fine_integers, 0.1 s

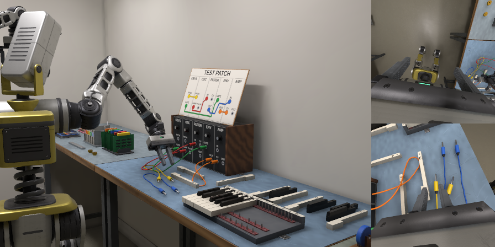R 78 -545 71, -64 -9 -77, -14 99 0, 28. L 342 -4 464, 0 0 -100, 0 -100 0, 110. Base. Camera -1471 34 495, 91 -39 -16, -39 -92 0
7792,-54450,7094,1760,-24370,632,2760,34154,-374,46363,31412,1,8,11000,0,0,0

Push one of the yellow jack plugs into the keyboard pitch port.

7620,-54414,6610,1219,-24379,434,2760,34151,-373,46360,31422,5,8,11000,1,3,1
